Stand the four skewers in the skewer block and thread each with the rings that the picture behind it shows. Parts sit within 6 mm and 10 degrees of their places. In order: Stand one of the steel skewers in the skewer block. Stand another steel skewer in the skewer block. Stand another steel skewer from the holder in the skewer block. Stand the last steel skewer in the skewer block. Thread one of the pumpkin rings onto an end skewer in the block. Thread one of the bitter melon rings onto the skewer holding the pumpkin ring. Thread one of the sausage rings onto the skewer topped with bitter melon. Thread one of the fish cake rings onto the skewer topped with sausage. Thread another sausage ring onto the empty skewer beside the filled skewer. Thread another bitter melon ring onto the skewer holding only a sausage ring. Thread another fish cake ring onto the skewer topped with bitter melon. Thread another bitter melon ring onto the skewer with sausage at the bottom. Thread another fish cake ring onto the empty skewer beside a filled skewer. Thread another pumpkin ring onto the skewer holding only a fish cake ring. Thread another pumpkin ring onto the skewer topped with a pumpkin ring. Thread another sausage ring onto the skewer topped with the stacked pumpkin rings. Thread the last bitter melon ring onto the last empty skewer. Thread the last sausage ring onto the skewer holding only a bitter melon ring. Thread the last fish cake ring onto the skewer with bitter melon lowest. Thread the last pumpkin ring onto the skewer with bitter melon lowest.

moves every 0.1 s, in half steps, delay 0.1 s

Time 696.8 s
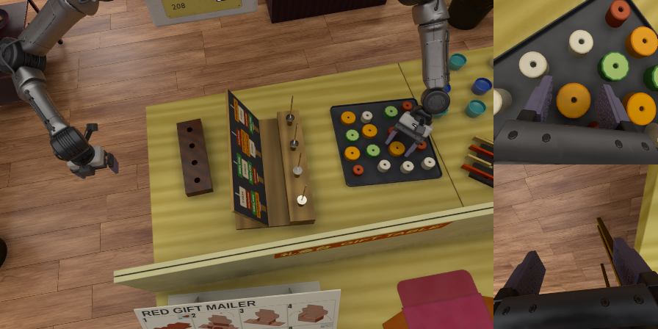C566 R370741355500600500599500517094e323684421 L608754377456574449424500565055e606664456

hold
hold
L500500500500500500496
hold
L500500500500500500496
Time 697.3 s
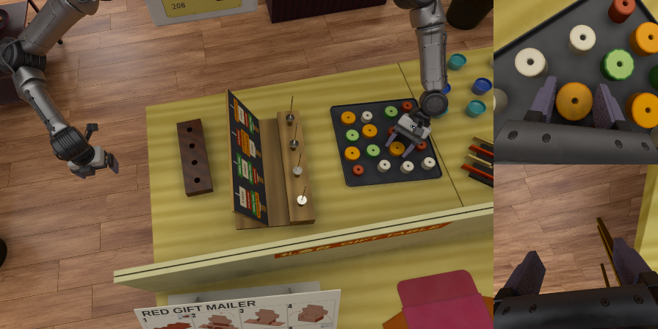C566 R370741355500600500599500517094e323684421 L608755377456574449424500565051e605665456

hold
L500500500500500500496
hold
L500500500500500500496
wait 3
L500474500500504500500
L497448498500508500500e509472520
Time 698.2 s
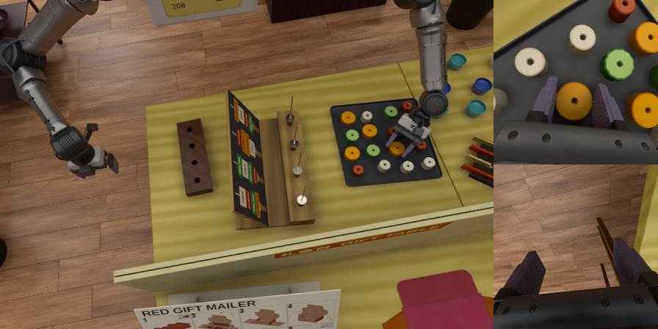C566 R370741355500600500599500517094e323684421 L608753377456574450425500566048e606664457

L483426490500512500500
L463420480500516500500
L441426467500518500500
L426442456500518500500
L419452452499516502500
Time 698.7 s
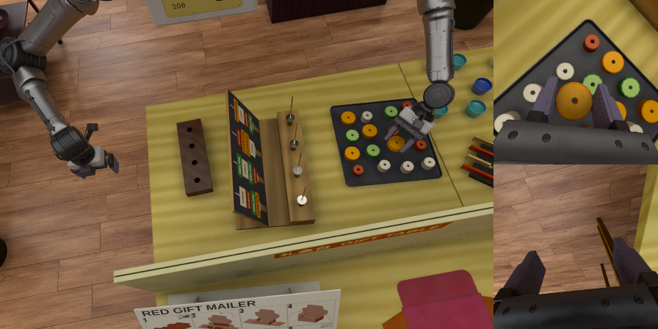C566 R370741355500600500599500517094e323684421 L597734370450575456435500576048e608656459

L417454452499516502500
L418452453500518500500
L419452452500518500500
L419452452500516500500
L419452452500516500500
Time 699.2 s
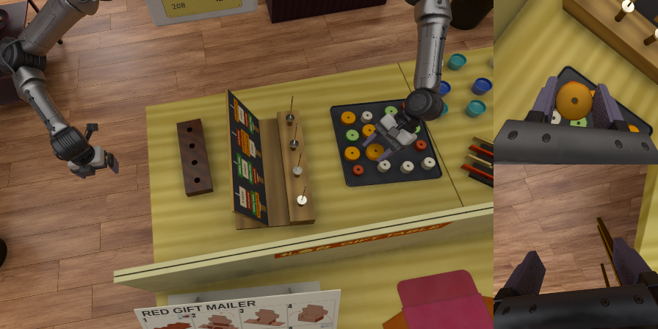C566 R370741355500600500599500517094e323684421 L574721357444575465447500585048e607657450

L418452453500516500500e490500447
L418452453499516502500e487498441
L419450452499516502500
L419452452502516501500
L418452453502516501500
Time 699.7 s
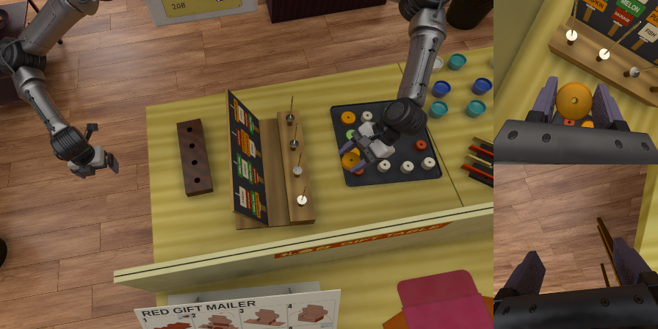C566 R370741355500600500599500517094e323684421 L552708344439574474461500592048e602657434

L419454452500516500500
L418458451500514500500
L418466451500514500500
L424478456499516502500e459496429
L436492464500516500500e461502441
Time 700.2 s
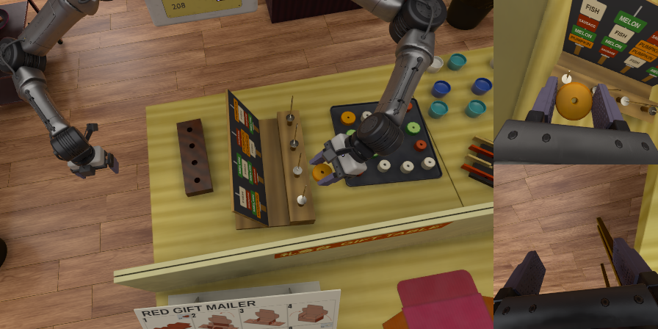C566 R370741355500600500599500517094e323684421 L531698332435574483475499597048e593657414

L461510476498510499500e472508462
L481524489
L495518497
hold
L500502500
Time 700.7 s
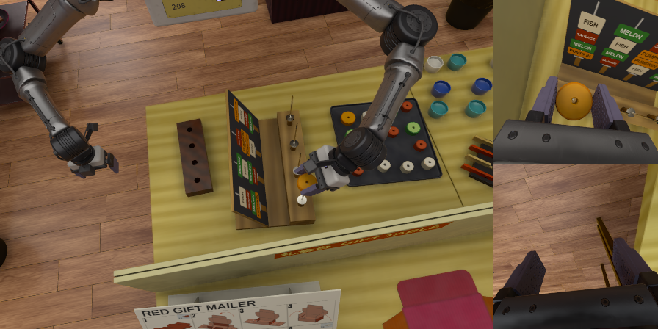C566 R370741355500600500599500517094e323684421 L525701328435574486479500598048e589659409

hold
hold
hold
L502504501
L502510501
L500516500
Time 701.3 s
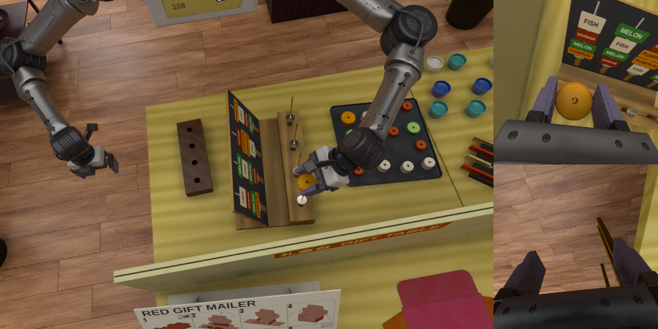C566 R370741355500600500599500517094e323684421 L525702328435574486479500598048e589659409

L500520500
L500530500
L500546500
L501570503
L497584505
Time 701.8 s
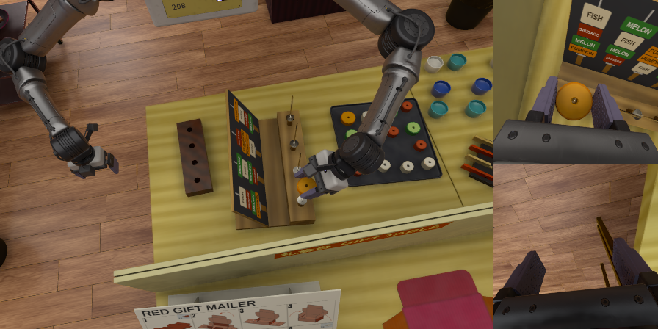C566 R370741354500600500599500517094e323684421 L525709328435574485479501598048e587664409

L497590505
L498588503
L500576504
L500562504e484522495
L500544504
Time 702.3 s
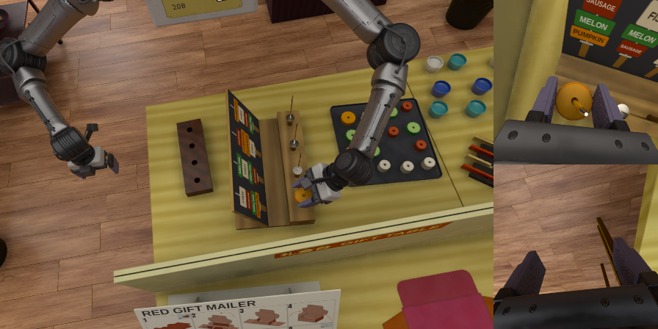C566 R370741355500600500599500517094e323684421 L525728328434574485479500598048e582673409

L499532502501500498512
hold
hold
hold
hold
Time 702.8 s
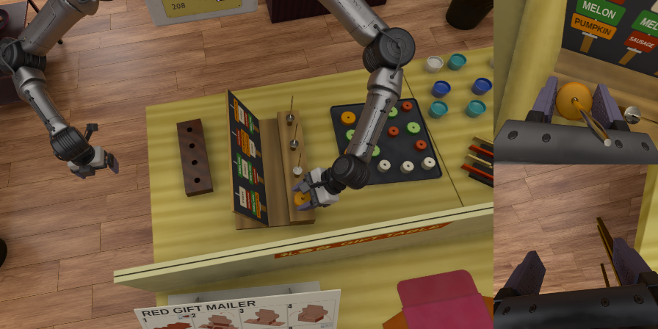C566 R370741355500600500599500517094e323684421 L525734328435575486479500598056e581674408

hold
hold
L500500500
hold
hold
L527496505
